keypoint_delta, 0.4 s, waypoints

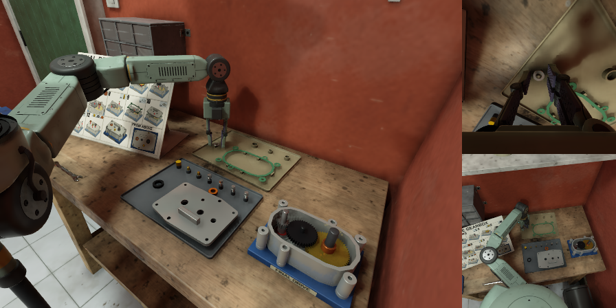R -36 403 715, 0 100 0, 100 0 6, 31. Base. Camera 432, 2 54 84, 100 -4 0

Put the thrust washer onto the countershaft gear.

R500500500520500501479499499 B500500500
